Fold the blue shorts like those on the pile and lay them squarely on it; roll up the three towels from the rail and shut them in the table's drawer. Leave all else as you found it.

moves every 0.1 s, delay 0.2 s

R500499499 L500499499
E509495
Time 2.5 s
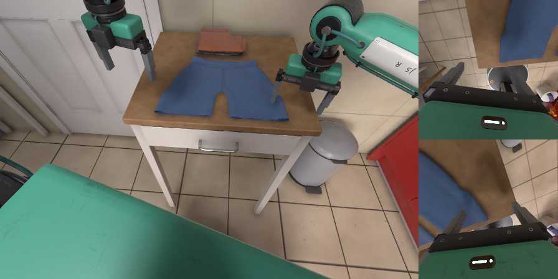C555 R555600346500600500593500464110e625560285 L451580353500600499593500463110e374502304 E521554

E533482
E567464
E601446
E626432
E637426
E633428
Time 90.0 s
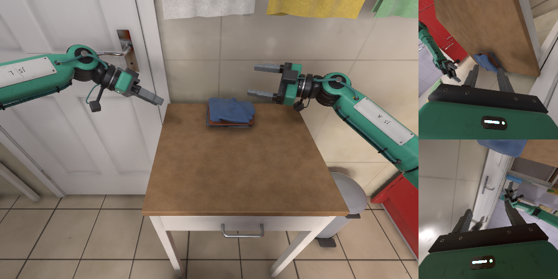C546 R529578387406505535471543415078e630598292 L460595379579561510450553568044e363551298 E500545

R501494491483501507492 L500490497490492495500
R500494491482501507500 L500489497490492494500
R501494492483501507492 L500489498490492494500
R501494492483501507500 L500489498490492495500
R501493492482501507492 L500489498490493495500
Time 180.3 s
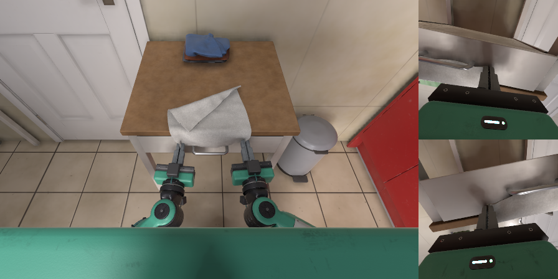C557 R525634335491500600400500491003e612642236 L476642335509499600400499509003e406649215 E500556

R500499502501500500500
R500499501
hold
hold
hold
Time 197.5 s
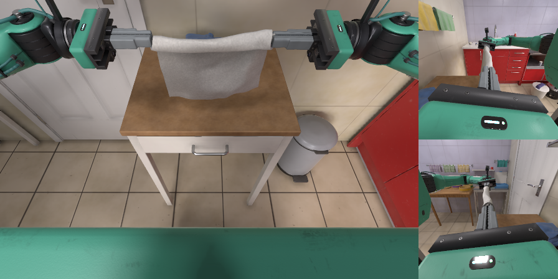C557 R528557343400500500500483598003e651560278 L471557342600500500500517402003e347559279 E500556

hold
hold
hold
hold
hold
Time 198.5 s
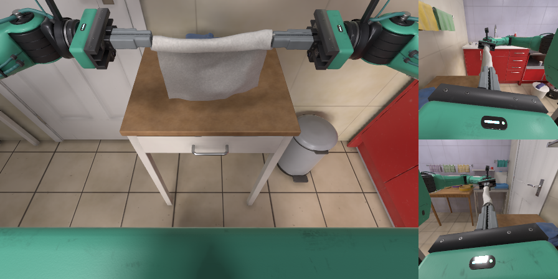C557 R528557343400500500500483598003e651560278 L471557342600500500500517402003e347559279 E500556

hold
hold
hold
hold
hold
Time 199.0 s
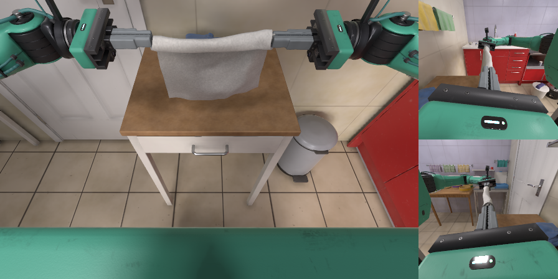C557 R528557343400500500500483598003e651560278 L471557342600500500500517402003e347559279 E500556

R500499499502500500500 L499499499502500500500
R500499500505500500500 L499499500504500500500
R500500501509500499500 L500499501508500500500e501500502
R501500502512500499500 L500500501513500500500
R501500502515500500500 L500500502516500500500
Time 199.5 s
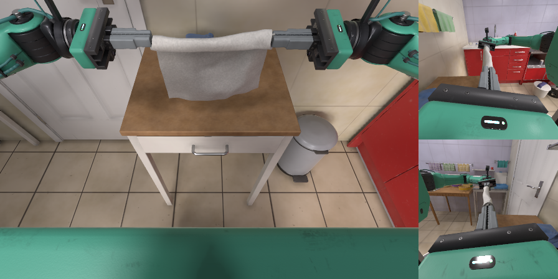C557 R528557343400500500500478598003e651560278 L470557343600500500500521402003e347560279 E500556

R500500502518500500500 L500501502518500500500
R500500503519500500500 L500500503519500500500
R500500503519500500500 L500500503518500499500
R500500503519500500500 L500500503518500499500
R500500502519500500500 L499500503519499500500
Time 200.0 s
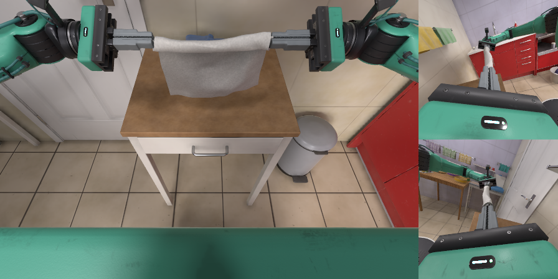C557 R528558345400500500499451587003e650563279 L471558344600500500500549413003e348563280 E500556

R500500502518500500500 L499500502519499500500
R500501502518501500500 L500500502519500500500
R501501503519501500500 L500500502519500500500
R501501503519500500500 L500501503519500500500e502504504
R500500503519500500500e498505504 L500501503519500500500
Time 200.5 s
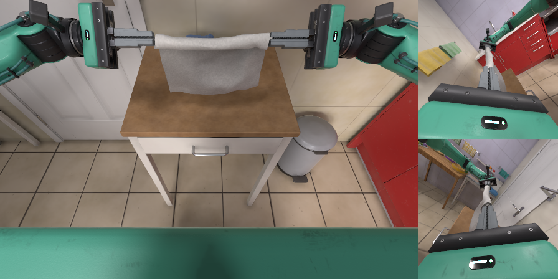C557 R528559347400500500500425566003e649566280 L471559346600500500500575434003e349566281 E500556

R500501503519500500500 L500500503518500500500
R500500502519500500500 L499500502519500500500
R500502502519500500500 L499501502519500499500
R500501502519500500500 L500502502519500499500
R500501502519500500500 L500502502519500500500
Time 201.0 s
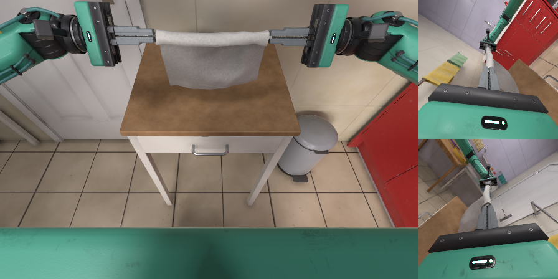C557 R528559349400500500500407536003e648568282 L470559348600500500500593463003e350568283 E500556

R501501502519500500500 L500501502519500500500
R501501502519500500500 L500501502519500500500
R500501503519500500500 L500501502519500500500
R500501503519500500500 L500501503519500500500
R500502502518500500500 L500501503519500499500
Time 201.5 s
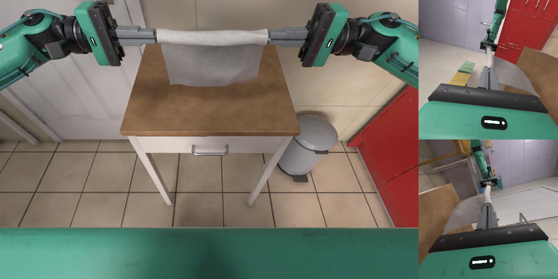C557 R528560351400500500500400502003e647572283 L471560350600500500500600497003e351572284 E500556

R500501502519500500500 L500501502519500499500
R500501502519500500500 L500501501519500500500
R500501502519500500500 L499501502519500500500
R500502502519500500500e498504502 L500502502519500500500
R500502502519500500500 L500502502519500500500
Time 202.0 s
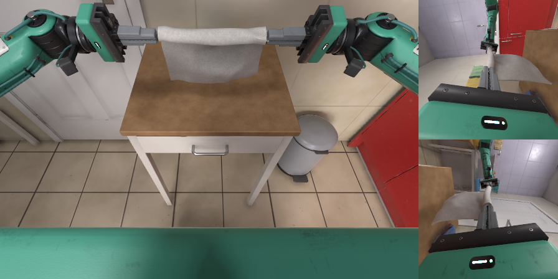C557 R528561353400500500501406466003e645577284 L470561352600500500500594534003e353577285 E500556

R500502502519500500500 L500502502519500500500
R500503501519500500500 L500502502519500499500e503507502
R500502502519501500500 L500502502519500499500
R500502502519501500500 L500502502519500500500
R500502502519500500500 L500503502519500500500
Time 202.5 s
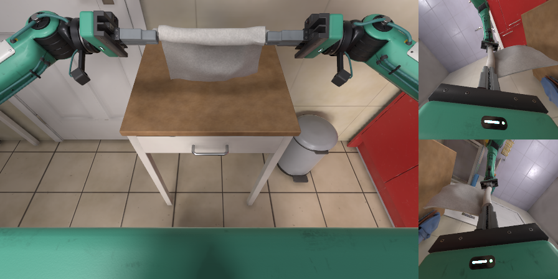C557 R528562354400499500501421439003e644580285 L471562353600500500500579561003e355580286 E500556

R500503502519500499500 L500503502519500500500
R500503502519500500500 L499502502519500500500
R500503501520500500500 L499503502519500500500
R500503501520500500500 L500503502519500499500
R500503502519500500500 L500503501519500499500
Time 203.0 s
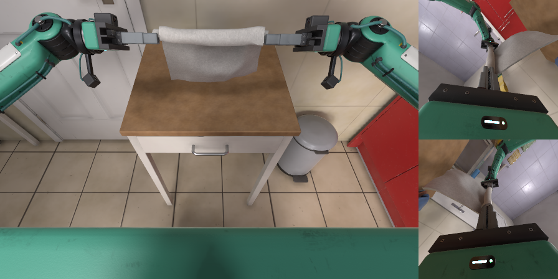C557 R528564356400499500500447415003e642584285 L470564355600501500500553584002e356584286 E500556

R500503502519500500500 L500503501519500500500
R501503502519500500500 L500503502519500500500
R500504501519500500500 L500503502520500500500
R500504501519500500500 L500504502520500499500
R500503501520500499500 L500504501519500499500
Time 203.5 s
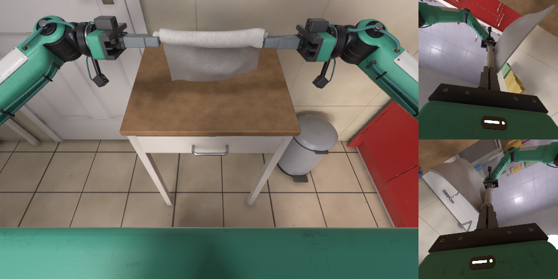C557 R528566357400499500500479402003e639590286 L470566356600500500500522598002e359590287 E500556

R500503502520500499500 L500503502519500500500
R500504502519500500500 L500503502519500500500e505507502
R500504501519500500500 L500504501519500500500
R500503501517500500500 L500504501518500500500
R500503501515500500500 L500503501515500500500
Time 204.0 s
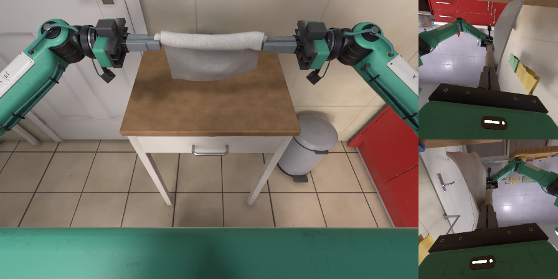C557 R528569359400500500500518402003e636596286 L470569358600500500500483599002e362596287 E500556

R500502501511500500500 L500501500510500500500
R500500500507499500500 L500501500507500500500
Re499499502
R500500499501500500500
hold
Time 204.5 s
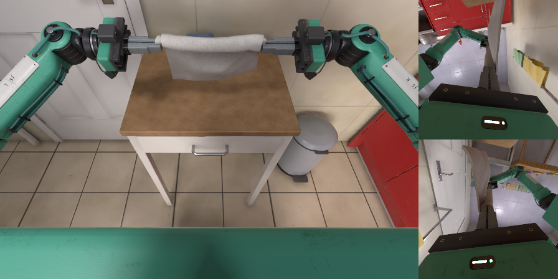C557 R528570359400500499501534406003e634598287 L471571359600501500500466594002e364598287 E500556

hold
hold
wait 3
R500499498503501500500 L500499498502499500500
R500500498505502500500 L500500498505498500500
R500502497508503499500 L500502497509497500500
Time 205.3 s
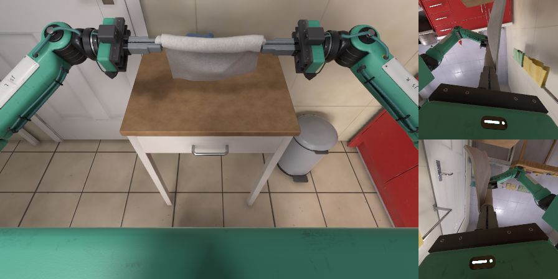C557 R528570359400500500500534406003e635598286 L470571359600501501500466594002e364598287 E500556

R500504496512505498500 L500504496512495501500
R500505495515506497500 L500505495515494502500
R500505494517506497500 L500505495517494503500
R500505495518506497500 L500506495517493503500
R500506496518506496500 L500506495518493504500
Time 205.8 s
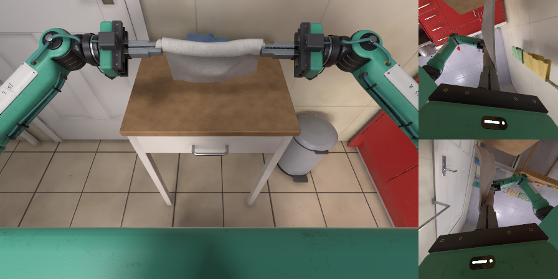C557 R528572358400502508495552415003e637600282 L471572357600502509494448585002e362600283 E500556

R500506495518506495500 L500506495518494504500
R500506494518506495500 L500505495517495505500
R500506495517506495500 L500506495517494505500
R500506495517505494500 L500506495518494506500
R500506495517505493500 L500507495518495506500e494497492
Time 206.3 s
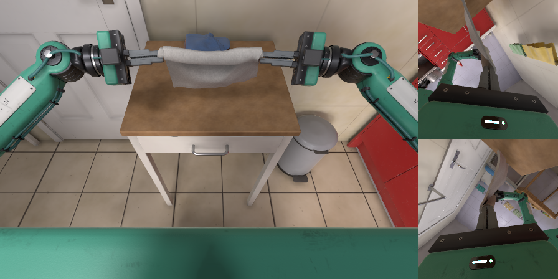C557 R528576356402505519491575435003e639601277 L471576355598505520491425566002e360602278 E500556

R500506495517505493500 L500506495517496507500e494496493
R500507495518504492500 L500507495517496507500
R500507494518504492500e506495493 L500507495517495508500
R500507494517504492500e506494493 L500507495517496508500
R500506494516504491500 L500506494517496509500
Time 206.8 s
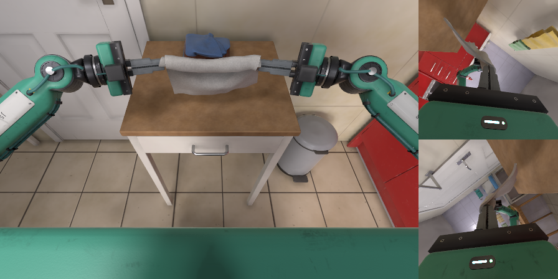C557 R528580354405509531498594465003e642600271 L471580353594509532497407536002e356601272 E500556

R500507495516503491500 L500507495516497509500
R500507495517503490500 L500508495516497509500
R500507495517502490500 L500508495516497510500
R500507495516502490500 L500507494516497510500
R499508494515502489500 L500507495516498511500
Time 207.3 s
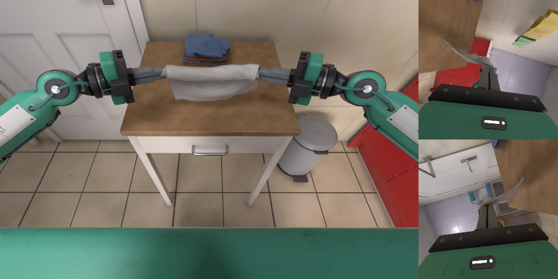C557 R528584351409514540512599494003e645598268 L471584351590514541512401507002e353598269 E500556

R500508495515502489500 L500508495516498511500
R500507495516502488500 L500508495516498511500
R500508494516501488500 L500508494515498511500
R500507494515501488500 L500508495515499512500
R500509495514501488500 L500508495515499513500
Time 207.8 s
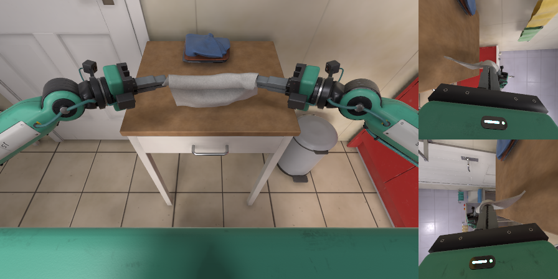C557 R528588350414518547530594518003e647595266 L471588349586518548529406482002e351596267 E500556

R499509495514500487500 L500508495515499513500
R499508494514500487500 L500508495514500513500
R500507495513500488500 L500507495512500512500
R500506496511500489500 L500506496511500510500
R500504497508499492500 L500504496508500507500
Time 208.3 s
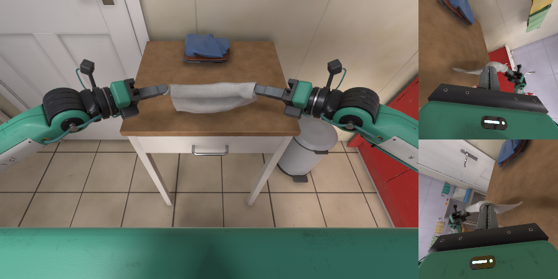C557 R528593347419524553549577541003e647596265 L471593347581523555549423460002e351597266 E500556

R500502497505499495500 L500503497505501505500
hold
hold
hold
hold
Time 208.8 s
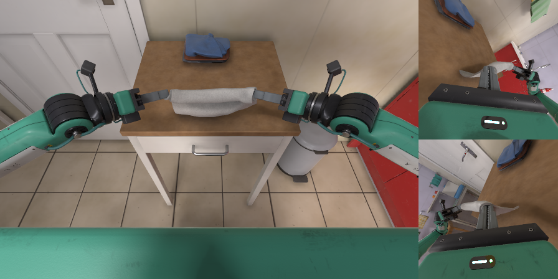C557 R528595346421526556557565550003e647596264 L471595345578526557558435450002e351598265 E500556

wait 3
R500498498502500499500 L500498498502500501500
R500497496504499497500 L500497496504501503500
R500495493507498494500 L500495493507502505500
R500493491510497492500 L500493491509503507500
R500493490512496491500 L500492490512503510500
R500493490513496490500 L500493490514504511500
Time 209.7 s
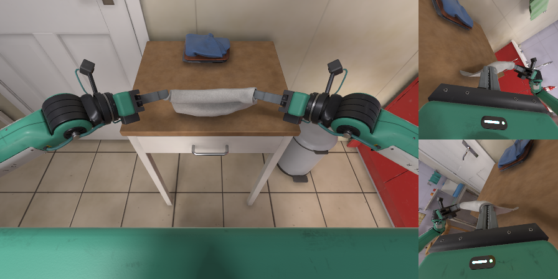C557 R528594344422527556560557556003e648595263 L471594344578526557560442445002e350596265 E500556

R500494490514496489500 L500494490514505511500
R500495491514496488500 L499495491513505511500
R500496493513495488500 L499496493513504512500
R500497495513495488500 L500498494513504512500
R500499497513495488500 L500499497513504512500
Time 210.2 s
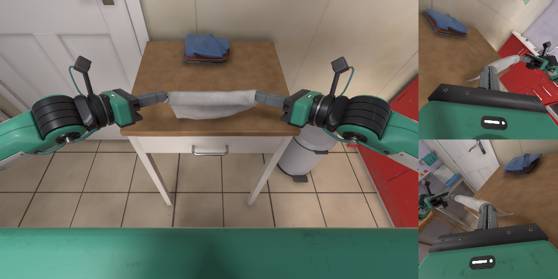C557 R528591340423528557564533570003e650591263 L471591340577527557563466431002e348592265 E500556

R501500498513495489500 L500500499513505511500
R501502500512495488500 L499502500513505512500
R501504501512496488500 L499505501512505512500
R500507502512496488500 L499507502512505512500
R501509503512495487500 L499509502512505513500
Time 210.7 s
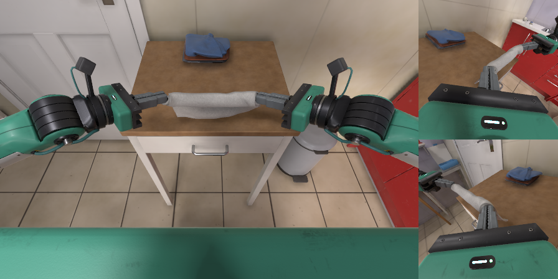C557 R528591339424531557560503580003e651587264 L471591339576530558561497421002e347588266 E500556

R501510503512495487500 L499509503511504513500
R502511503511495488500e500491506 L499510504511505512500
R502511504510495488500e501488508 L499511504510505512500
R502510505509496488500e502482511 L498511504509504511500e499489507
R501510505508496489500e501477513 L498510505509504511500e498480510
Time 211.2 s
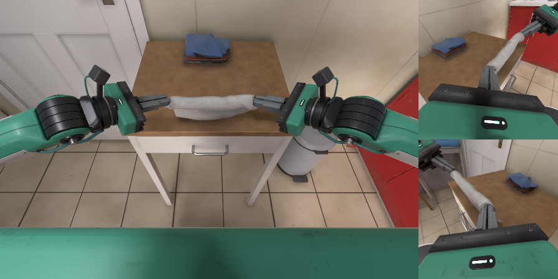C557 R527596341425534557550473582003e651585267 L471596340575534557551526418002e347586268 E500556

R502510506508496490500e501474513 L498510506508504511500e498474512
R502510507508496490500e500474514 L498510507507504510500e499472514
R503511508507497490500e498476515 L498511508507503510500e501473515
R502511509506497490500e497478515 L498511509506503510500e502475516
R502511509505497490500e496479515 L498511509506503510500e503476516
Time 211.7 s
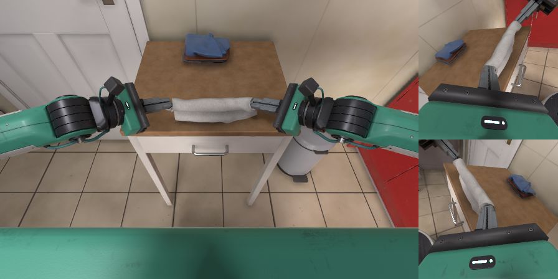C557 R527602344427539556536452580003e651574273 L471602343573539556537547420002e347577274 E500556

R502511509505497491500e495482515 L498511509505503509500e504480514
R502510509504497492500e495484514 L498510509504503508500e505483513
R502510510503498493500e494487513 L498509510503502507500e505486513
R502509509503499494500e494489513 L498509509503501506500e505488511
R502509509503499494500e494490512 L498509509502501505500e506489511
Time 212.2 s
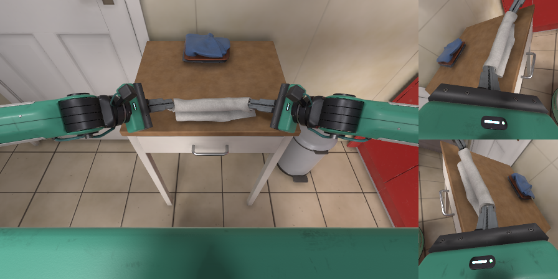C557 R527608349430545555521439577003e649563282 L471608349570545556522560423002e350565283 E500556

R502509509502499494500e494491511 L498508509502501505500e506491511
R502508510502499495500e494492511 L498508509502501505500e507491511
R502508510502500496500e494493510 L497508510502501505500e507491511
R502507508501500496500 L497507509e506492509
R502506507 L498505507501500503500
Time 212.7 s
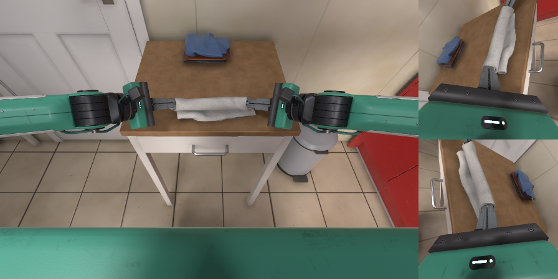C557 R527613355432548555514434574003e646559287 L472613354568548555515565425002e352560288 E500556

R502504505 L498504505
R502502503500501499500 L498502503
L498501501
R502500500
R502500500500501499500
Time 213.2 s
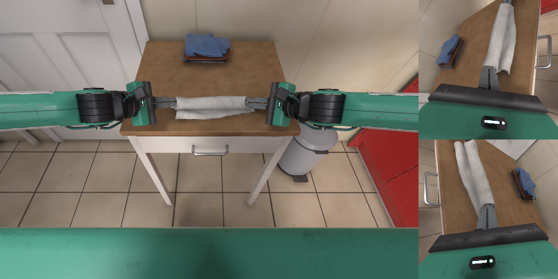C557 R527615358433550555511434574003e644558289 L472615357567549555512566426002e354559290 E500556

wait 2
R502500499 L499500499499499501500
R501501499499501500500 L499501499
R500502499 L499502499499498500500
R500503499499502499500 L500503499498498500500
R500503499498502499500 L500503499
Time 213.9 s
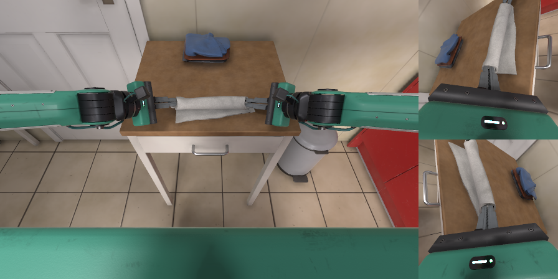C557 R527615358433550555511434574003e644558289 L472615357567550555512566426002e354559290 E500556

R500502499 L500502499499499500500
R500502499499501500500 L501502499499499500500
R499503499499501500500 L501502499499499500500
L500501499499499500500
hold
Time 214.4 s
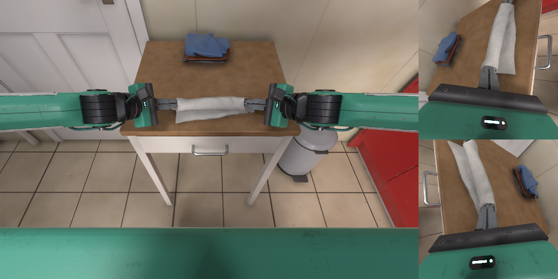C557 R526617358434551555512435575003e644559290 L472617357566551555513564425002e355560291 E500556

hold
R500500499499500500510 L500499499500500500510
R500499499499500500506 L500498499500500500507
hold
hold
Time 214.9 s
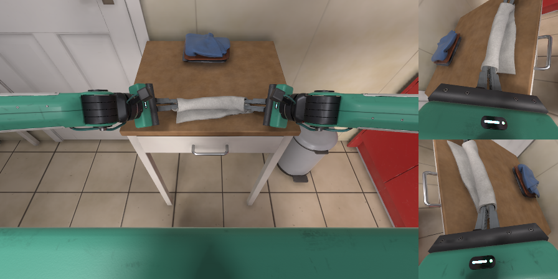C557 R526617358434551555513436576012e643559291 L472618357566551555514564424011e355560291 E500556

hold
hold
R502499498 L498499499
R504499498 L496498498
R506498497 L494498497
R508497497 L493497497
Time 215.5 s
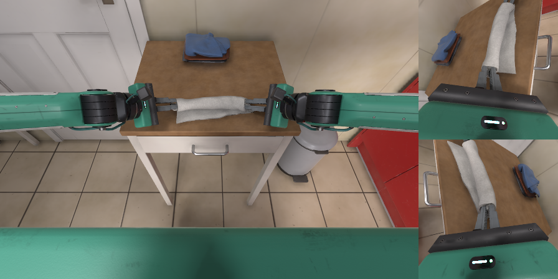C557 R527617357434552555513436576007e644559290 L471617357566551555514564424008e354560290 E500556

R509495496 L491496496
R510494496 L489494495
R511494495 L488494495
R512494495 L488494495
R513493494 L487494494
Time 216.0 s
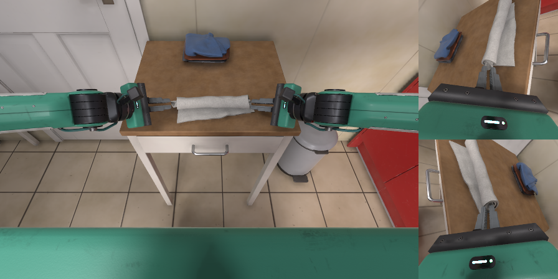C557 R531615356434552555513436576007e646556287 L467615355566551555514564424008e352558287 E500556

R512493494 L488493495
R507496496 L492495497
hold
hold
hold
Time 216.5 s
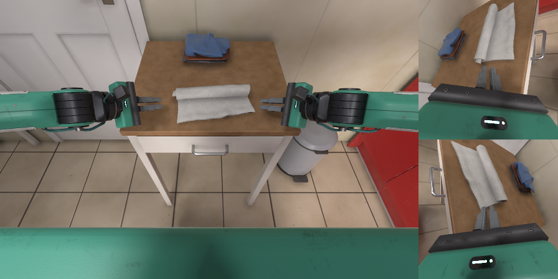C557 R537613354434552555513436576007e649550282 L462613353566551555514564424008e349552282 E500556

hold
hold
hold
hold
hold
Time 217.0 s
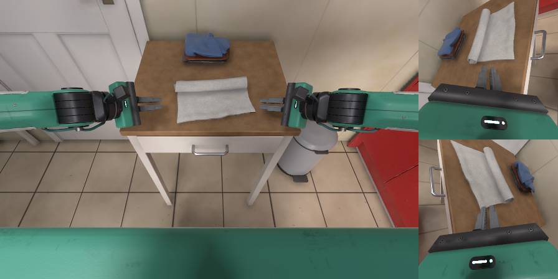C557 R537613354434552555513436576007e649550281 L462613353566551555514564424008e349552282 E500556

hold
hold
hold
hold
hold
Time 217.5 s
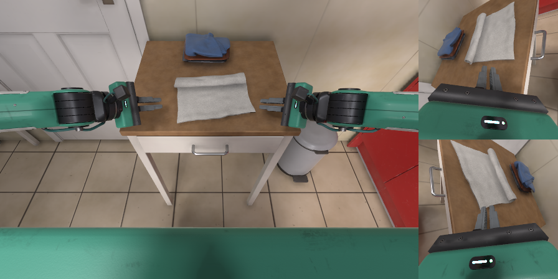C557 R537613354434552555513436576007e649550281 L462613353566551555514564424008e349552282 E500556

hold
hold
hold
hold
R502494499497504505540 L499494498496497496540
R503488498493507509540 L498489498493493491540
